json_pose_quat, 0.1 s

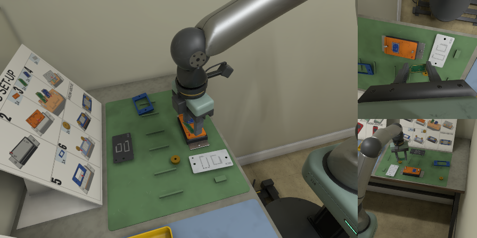R 477 -169 98, -3 -13 -99, -26 96 -12, 43. Camera 596 238 498, -15 -73 -67, -97 26 -6
{"arm": {"position": [0.477, -0.169, 0.098], "rotation": [0.025, 0.129, -0.989, 0.062], "gripper": 0.043}}

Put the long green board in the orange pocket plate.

{"arm": {"position": [0.472, -0.183, 0.093], "rotation": [0.064, 0.290, -0.948, 0.116], "gripper": 0.040}}
